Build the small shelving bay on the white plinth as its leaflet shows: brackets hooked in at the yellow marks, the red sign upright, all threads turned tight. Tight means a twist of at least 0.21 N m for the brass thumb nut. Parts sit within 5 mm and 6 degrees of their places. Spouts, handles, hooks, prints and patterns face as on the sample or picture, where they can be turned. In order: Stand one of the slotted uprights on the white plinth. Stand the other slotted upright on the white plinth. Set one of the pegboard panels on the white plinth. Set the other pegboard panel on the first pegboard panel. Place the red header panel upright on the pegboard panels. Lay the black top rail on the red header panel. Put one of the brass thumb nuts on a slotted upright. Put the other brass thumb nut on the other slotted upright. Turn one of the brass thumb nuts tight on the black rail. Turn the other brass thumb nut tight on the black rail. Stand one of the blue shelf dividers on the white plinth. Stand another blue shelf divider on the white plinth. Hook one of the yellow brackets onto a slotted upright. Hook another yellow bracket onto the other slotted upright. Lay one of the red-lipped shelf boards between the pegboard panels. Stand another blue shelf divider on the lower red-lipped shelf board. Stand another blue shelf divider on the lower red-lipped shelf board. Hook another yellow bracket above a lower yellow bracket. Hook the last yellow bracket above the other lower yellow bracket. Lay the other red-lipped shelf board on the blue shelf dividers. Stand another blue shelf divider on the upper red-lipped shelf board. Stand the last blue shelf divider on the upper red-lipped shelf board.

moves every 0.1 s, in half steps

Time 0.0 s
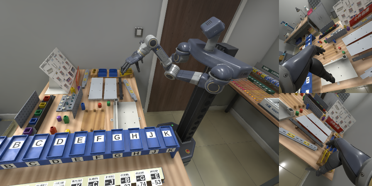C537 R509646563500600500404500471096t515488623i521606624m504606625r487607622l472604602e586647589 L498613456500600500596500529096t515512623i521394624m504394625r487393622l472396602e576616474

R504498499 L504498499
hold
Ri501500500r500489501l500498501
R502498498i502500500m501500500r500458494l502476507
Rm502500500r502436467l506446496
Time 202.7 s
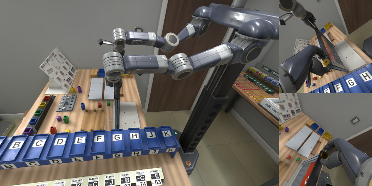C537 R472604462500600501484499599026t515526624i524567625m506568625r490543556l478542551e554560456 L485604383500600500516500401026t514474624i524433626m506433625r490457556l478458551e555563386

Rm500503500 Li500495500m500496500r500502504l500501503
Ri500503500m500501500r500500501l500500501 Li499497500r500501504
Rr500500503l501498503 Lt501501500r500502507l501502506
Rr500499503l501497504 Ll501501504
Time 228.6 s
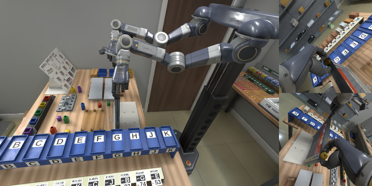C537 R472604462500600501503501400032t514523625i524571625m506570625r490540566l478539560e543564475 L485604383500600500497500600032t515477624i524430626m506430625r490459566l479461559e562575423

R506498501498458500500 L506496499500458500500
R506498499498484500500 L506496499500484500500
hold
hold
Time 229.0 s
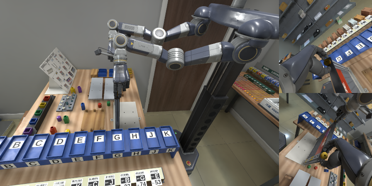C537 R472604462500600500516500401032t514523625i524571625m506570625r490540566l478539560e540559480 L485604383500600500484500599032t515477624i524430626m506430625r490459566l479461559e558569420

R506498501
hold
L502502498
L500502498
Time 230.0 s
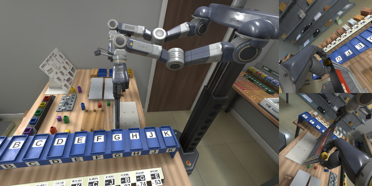C537 R473604462500600500516500401031t515524625i524570625m506570625r490540566l478539560e540560480 L485604383500600500484500599030t515476624i524431626m506431625r490459566l479461559e558569420

Rt500506500i500496500 Lt500495500m500505500
Ri500496500m501496500 Lt500498500m500501500
Rt500503499i500499499m500498499 Lt501491498i499506498m500504498r500500499l500500499
Rt501512496i499495498m500494497r500500497l501501498 Lt502482495i498510497m500508497r500500497l500500497
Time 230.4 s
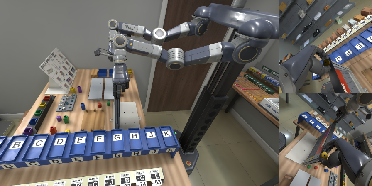C537 R473604462500600500516500401023t515528624i524565625m506566625r490540566l478539560e540559480 L485604383500600500484500599021t515472624i524437626m506435625r490459565l479461559e558569420

Rt502521493i499492498m499490496 Lt502479493i498511496m500510496
Ri499492498r500500497l501501497 Lt502481494m500508497r500500497
Rt502520493i499491498m500489496r500500497 Li499511497m500509497r500500497l501499498
Rr500500497l500500498 Lt501483495l501499498
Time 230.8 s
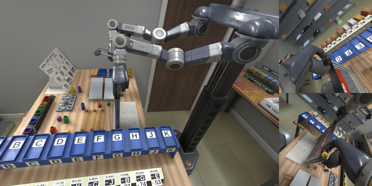C537 R472604462500600500516500401020t515530624i524564625m506565625r490540562l479540557e540560480 L485604383500600500484500599019t515471624i524437626m506435625r490460561l479460556e558569420

R504498498500514500500t502518494r500500497l500500498 L504498498500512502500i499510497r500500497l501499498
R504498498500538500500t502517495r500500497l500500498 L504498498502538502500t501484495i498509497m500508497l500500498
R506498499502564500500t502516495i498492498m499490497l500501498e539538439 L506498501502564500500t501486496i498508498m500506498r500499497l500500498e536556523
R506498499502586500500t502515495i499493498m499491497r500501497l500501498 L506498501500586500500t501488497i498507498l500500498
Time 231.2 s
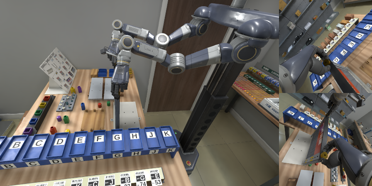C537 R472604462500600500481500402020t515530624i524564625m506565625r490540559l479540554e545565472 L485604383500600501519499598020t515471624i524437626m506436625r490459558l479460553e563577423

R506498499500598500500t502516495l500501498 L504498498500598500500i499506498m500505498l500499498
R504498500500602502500t502517495i499493498l500501498e566538434 L504498498500602500500t500489497r499499498
R502498500502602500500t502519494i498492498m500490496r500501498l500501498 L504500498498602500500t500490497l500499499
R502498500502600500500 L502498498498602500500r499499499l500499499
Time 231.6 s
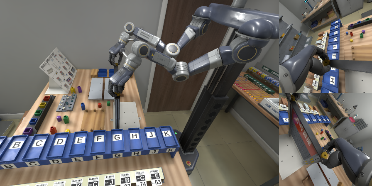C537 R473604462501600500418501442020t515530624i524564625m505565625r490541557l478542551e560574457 L485605383501600500582500558020t515472624i524438625m506436625r490458556l478458551e571588423

R502498500502600500500r499501499e560518455 L502498498500602500500t500489497r500499499
R502498502500602500500t502518494r499502499 L502498498502602500500t500486496i499507498
R502498500500602500500 L504498498502600500500t500485496m500506498
R502498500502600500500 L502498500500598500500e466470449
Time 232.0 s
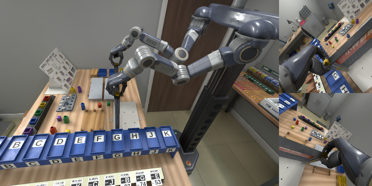C537 R473604462501600500401501514020t515530624i523564625m505565625r490543556l478542551e571577449 L485605383501600500599499486020t515472624i524438625m507436625r490457556l478458551e568589414

R502498500502598500500t501517495i499492498 L502498500500600500500
R502498502500600500500 L502498502502602500500
R502498502500600500500i499493498m500491497 L504498500502600500500
R502498502500598500500 L504498500500596500500
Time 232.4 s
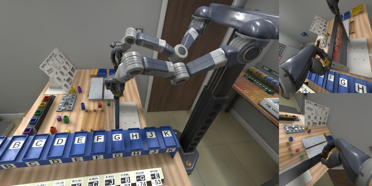C537 R473604462501600500436500577020t515530624i523564625m506565625r490543556l478542551e568572449 L485605382500600500564500423020t515472624i524438625m507436625r490457556l478458551e560580401

R502498504500590500500t502516495 L504498502500590500500
R502498504500576500500 L504498502500576498500
R504498504500560502500t502515495 L506496503500558498500
R506498505500532502500i499494498 L506496503500532500500
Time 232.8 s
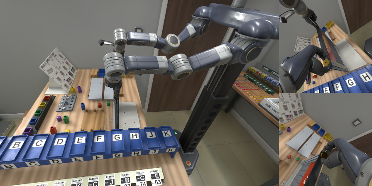C537 R472604462500600501483499598020t515530624i523564625m506565625r490543556l478542551e555561455 L484605382500600500518500402020t515472624i524438626m507436625r490457556l478458551e555564387

R506498505498510500500t501510498i500496499m500494498
Lt500487496m499505498
Rt501511497 L506498503500500500500
Ri499496499 L506498503
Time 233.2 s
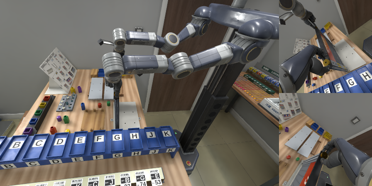C537 R473604462500600500484500599020t515529624i524564625m506565625r490543556l478542551e554559456 L484605382500600500516500401020t515472624i524438626m506436625r490457556l478458551e554562386

hold
Rt500507498i499497499m500496498 Lt500490498i499505499m500504499
Rt500502500i500499500m500499500 Lt500497500i500502500m500501500
Rt500499500i500501500m500501500 Lt500501500i500499500m500499500
Rt500498500i500502500m500502500 Lt500502500i500498500m500498500
Rt500497500i500504500m500504500 Lt500503500i500496500m500496500
Rt500496500i500504500m500504500 Lt500504500i500496500m500496500
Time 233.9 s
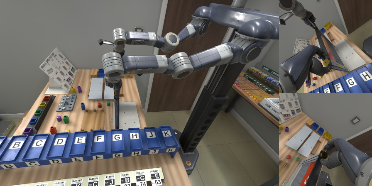C537 R473604462500600500484500599027t515526624i524567625m506568626r490543556l478542551e554559456 L485604382500600500516500401026t515475624i525434626m506432625r490457556l478458551e554562385

Rr500499501l500500501 Lt500503500i500495500r500500501l500500501
Rr500498504l501498503 Lt500501500i499496500r500500503l501502503
Ri500501500l501497504 Lr500503505l501503504
Rm501500500r500499507l500499503 Lr500502506l500501503
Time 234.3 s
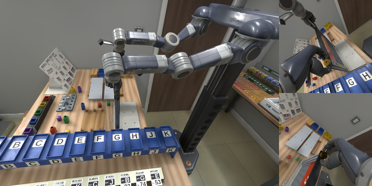C537 R473604462500600500484500599032t515524624i524570625m506571626r490541559l478540554e554559456 L485604382500600500516500401031t515477624i524430626m506430625r490459559l479460554e554562385

R504498502500494500500r500499505l500500502 L506498503500494500500r500501503l500501502
R504498502500474500500r500499504l500500502e524518480 L504498502500474500500r500500502l500500502
R504500502500450500500r500500502 L506498505500450500500r500500502e512558545
R506500503500428500500r500500502l500500502 L506498505500430500500l500500502
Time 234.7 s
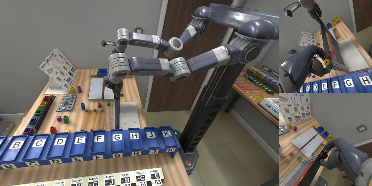C537 R472604462501600500459500591032t515524624i524570625m507570626r490540564l478540556e560564452 L484604382500600500541500409031t515476624i524430626m506430625r490460563l478460556e556569391

R506498505500414500500r500500502 L506498503500416500500r500500502
R506498505500408500500l501500502 L504498504500408500500r500500502l501500502
R504498504500406502500 L504498504498404500500r500500502e534552569
R502498504500404502500 L502498502498404500500r500500502
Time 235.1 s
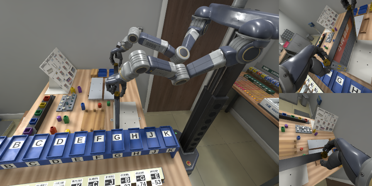C537 R473604462500600500410501544032t515524624i524570625m507570626r490540566l479540558e572574448 L485604382500600500590500457031t515476624i524430626m506430625r490460565l479460559e563584406

R500498504502402500500l500500501 L500498502500404500500l500500501
R502500504502402500500l500499501 L500498502500402500500
R502500502500400500500e464492521 L502498502500400500500
R502498502500398500500 L502498502498398500500
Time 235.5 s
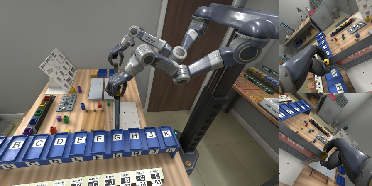C537 R473604462500600501404500471032t515524624i524570625m507570626r490540566l478539559e569576450 L485604382500600501596500529031t515476624i524430626m506430625r490460566l478460559e570590417

R502498502500396500500 L502498502498398500500
R504500500498396500500e427472552 L500498504500398500500
R502498500498398500500 L500498504500398498500
R502498500500398500500 L502498502500398498500
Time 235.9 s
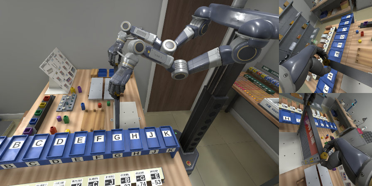C537 R472604462499600501451500413032t515524624i524570625m507570626r490540566l478539560e555571461 L485605383500600501548499587031t515476624i524430626m506430625r490460566l478460559e569586424

R504498500500396498500 L502498500498398500500
R506498501500408498500 L502498498498410500500
R506498503500426500500 L504496498500426500500
R506498501500452500500 L506496499500452500500
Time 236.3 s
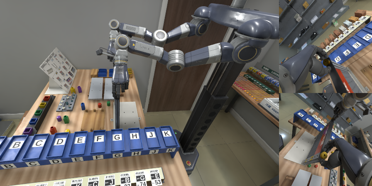C537 R472604462500600501512501401032t515524624i524570625m507570626r490540566l478539560e542561477 L484604383500600500489500599031t515476624i524430626m506430625r490460566l478460559e560572421

R508496501500480500500 L506496499500480500500
hold
R506498499
hold
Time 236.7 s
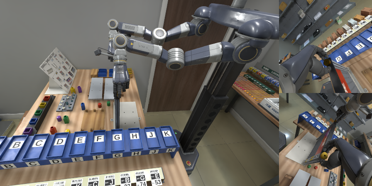C537 R473604462500600501516501401032t515524624i524570625m507570626r490540566l478539560e540559480 L485604383500600500484500599031t515476624i524430626m506430625r490460566l478460559e558569420

Rt500501500m500498500 Lt500499500i500503499m501501500
Rt500505500i500495500m500494500 Lt500495500i500507499m501505500
Lm500505500
Rt500505500m500494500 Lt500495500m500505500
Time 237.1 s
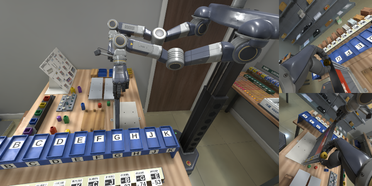C537 R472604462500600501516501401024t515527624i524566625m507566626r490540566l478539560e540559480 L485604383500600500484500599023t515473625i524435625m506434625r490460566l478460559e558569420

Rt500501500i499500500m500498499 Lt500499500i500499500m500501500
Rt501509498i499497499m499495498r500500498l501501499 Lt501486496i499505498m500506497r500500498l501500499
Rt501517495i499493498m499492496r500500497l501500497 Lt502474491i498511497m499511495r500500497l501500497
Rt502518494i499492498m499491496 Lt502476491
Rt502517495i499491498m500490496r500500497l501500497 Lt502478493m499511496r500500497
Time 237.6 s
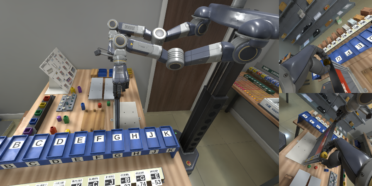C537 R472604462500600501516501401020t515530624i523565625m506565625r490540563l479539557e540559480 L485604383500600500484500599019t515470624i523436625m506435625r490460563l479460557e558569420

Rt501515496i499492498r500500497 Lt502479493i499511497r500500497l500500498
Rm500491497l501501498 Lt502480494m500511496l500500498
R506498501500516500500t501514496i499493498r500500497l500500498 L504498498500514500500t502481494i499510497m500510496r500500497l500500498
R506498501500540500500t501514496i499494498m500492497l500500498e524522458 L504500498500540500500t501482494i498508497m500509496r500500497l500499498e522534520
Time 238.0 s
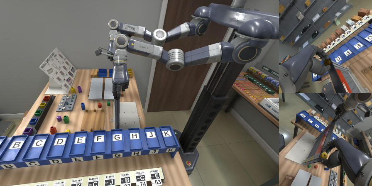C537 R472604462500600500507500400020t515529624i524564625m506565625r490540560l479540554e541561478 L484604383500600500493500600019t516471624i524437625m506436625r490460560l479460554e559570421

R506498499500566500500t501512496r500501497l500500498 L504500500502568500500t501483495m500508497l500499498
R506498499500588500500t502512497i499495499m500493498l500501498 L506500501502588500500t500484495i499507498m500507497r500499497l500499498
R504498498500598500500r500501498 L506500499500598502500l500499498
R502498498502600500500t502515496i499494499m499492497r500501498l500501499e568534432 L504498498498602502500
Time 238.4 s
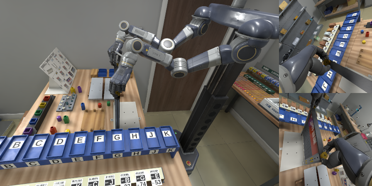C537 R473604462500600500444500417021t515529624i524564625m507565626r490541558l479540552e552570463 L485604383500600501556499583020t516471624i524436625m506436625r490459557l478459552e568584425

R502498500502602500500t502516495i499493498m499491496l500501499 L502500498498602500500
R502500500500602500500r500501499 L500500498500602500500r499499499
R502498500502602500500t502515496r499502499l500501499e562516455 L502498498500602500500
R502498500502602500500i499494498m500492497 L504500498500602500500
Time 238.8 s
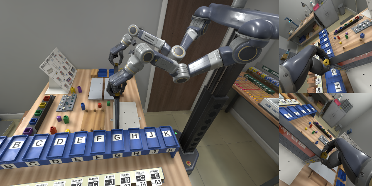C537 R473604462501600500402501479020t515529624i524564625m506564625r490542556l478542551e567575451 L485604383500600500598500521020t516471624i524436625m506436625r490458556l478459551e571589420

R502498500502600502500 L504500500500600500500r500498499
R502498500502598500500 L502498500500598500500
R500498500500598500500 L502498502500598500500e457458440
R500498500500598500500 L502498502500598500500
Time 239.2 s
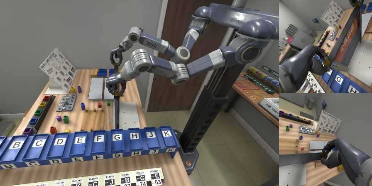C537 R473604462501600500413501550020t515529624i524564625m506564625r490543556l478542551e572575447 L485604383500600499587500450020t516471624i524436625m506436625r490457556l478459551e564585409

R502498502500596500500 L502498502500598498500
R502498504500594500500 L504498500500596498500
R502498504500590500500 L504498500502590500500
R502498504500578500500 L504498500502574500500
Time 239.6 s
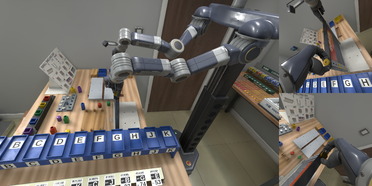C537 R473604462501600500464500593020t515529624i524564625m506564625r490543556l478542551e562566451 L484604382500600500535500406020t516471624i524436625m506436625r490457556l478459551e556571393

R504498504500558502500 L506498503500558500500
R506498505500532502500 L506498503498532502500
Rt502510497i499496499m500494498
R506496503 L508498503500500500500
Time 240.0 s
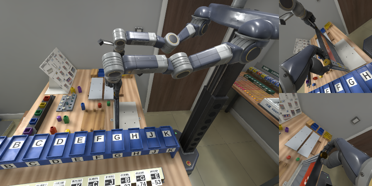C537 R473604462500600500484500599021t515529624i524564625m506564625r490543556l478542551e554559456 L484604382500600500516500401020t516471624i524436625m506436625r490457556l478459551e554562386

hold
hold
Rt501511497i499495498 L504498504
Lt499485496m500507498
Rt501505499i500497500m500497499 Lt499493498i499504499m500503499
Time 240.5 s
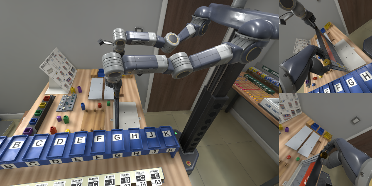C537 R473604462500600500484500599021t515529624i523565625m506565626r490543556l478542551e554559456 L484604382500600500516500401020t515471624i524436625m506436625r490457556l478459551e554562386

Rt500499500i500500501m500501500 L506498503t500501500i500499500m500499500
Rt500498500i500502500m500502500 Lt501501500i500498500m500499500
Rt500497500i500503500m500503500 Lt501502500i500497500m500497500
Rt500497500i500504500m500504500 Lt500503500i500496500m500496500
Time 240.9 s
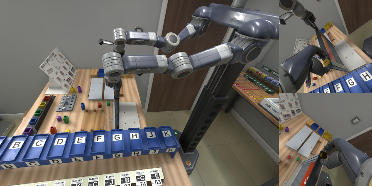C537 R473604462500600500484500599025t515526624i524567625m506567626r490543556l478542551e554559456 L485604382500600500516500401024t516473624i524434625m506433625r490457556l478459551e554562386

Ri500503500 Lt500503500
Rm500503500r500500501l500500501 Lt500503500r500501501l500501501
Rt500499500r500498504l500498504 Lt500502500i500499500r500501502l500501504
R504500502500486500500t500499500r500499503l500499503 L504498504500486500500i500499500r500502506l500501503
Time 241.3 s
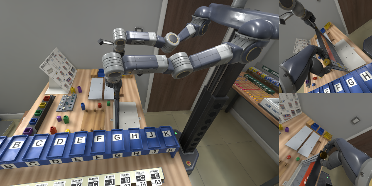C537 R473604462500600500484500599031t515524624i524569625m506571626r490542557l478541552e554559456 L485605382500600500516500401030t516476624i524431625m506430625r490458557l478459552e554562386

R504500502500462500500i500501500r500498506l501499504e535528473 L504498504500462500500r500501504l501501506
R504500502500438500500 L506498505500438500500r500503504l501501504
R506498503500420500500r500500504l501498504 L508498503500420500500r500501505l501501504e524570566
R506498503500410500500r500501503 L506498503500412500500e530564573
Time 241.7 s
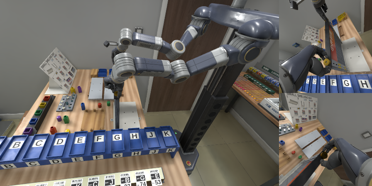C537 R473604461500600500445501583032t515524624i524570625m506571626r490540563l478540556e565568449 L485605382500600500556500417031t515476624i524430625m506430625r490460563l479461558e558575397

R504498504500406500500r500500502l501499503 L504498502498406500500r500499503
R501500506500404500500r500500502 L502498504498404500500l500500501
R501500506502402500500e507532515 L500498504500404500500r500500501
R502500504502402502500r500500501l500500501 L500498502500404500500
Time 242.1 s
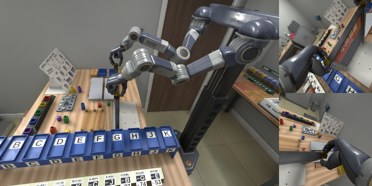C537 R473604462501600500404501526032t515524624i524570625m506571626r490541566l479539559e572576448 L485605383500600500597500474031t515476624i524430625m506430625r490460566l479461560e566587411

R502498502500400500500 L502498502500402500500
R502498502500398500500 L502496502500400500500e522504552
R502498502498398500500 L502498502498398500500
R504498500498398500500 L500498504498398500500
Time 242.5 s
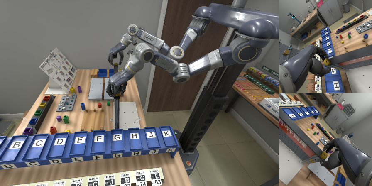C537 R473604462500600501411500454032t515524624i524570625m506571626r490541566l479539560e564576454 L485604382500600501588500547031t515476624i524430625m506430625r490460566l478461560e571589422

R504500500500396498500 L500498504500398500500
R502500500500396498500e424458564 L500498502500398498500
R504498500498398498500 L502498500500398498500
R504496498498402500500 L502498498498402500500
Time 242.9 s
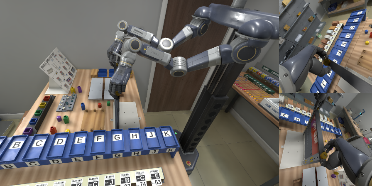C537 R472604462500600501469501405032t515524624i524570625m506571626r490541566l479539560e549569468 L485605383500600501531499595031t515476624i524430625m506430625r490460566l479461560e566581425

R506498503500416500500 L504496496498416500500
R506498503500436500500 L504496498500438500500
R508496501500466500500 L506496499500466500500
hold
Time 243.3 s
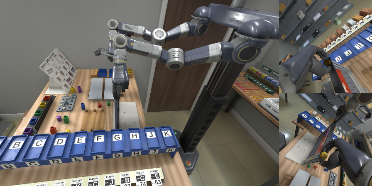C537 R472604462500600500516501401032t515524624i524570625m506571626r490541566l479539560e540560480 L484604383500600500485500599031t515476624i524430625m506430625r490460566l479461560e558569421

R506498499
hold
hold
hold
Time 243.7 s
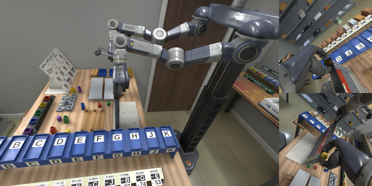C537 R473604462499600500516501401032t515524624i524570625m506571626r490541566l479539560e540560480 L485604383500600500484500599031t515476624i524430625m506430625r490460566l479461560e558568421

hold
R504498498
R504498496
hold
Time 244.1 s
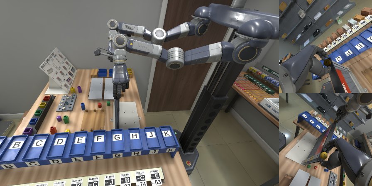C537 R472604462500600500516501401032t515524624i524570625m506571626r490541566l479539560e540560480 L485604383500600500484500599031t515476624i524430625m506430625r490460566l479461560e558568421

hold
Ri500499500m500498499 Lm500501500
Rt500504500i500495500m500494499 Lt500496500i500504500m500505500
hold
Rt500504500i500495500m500495500 Lt499496500i500504500m501505500
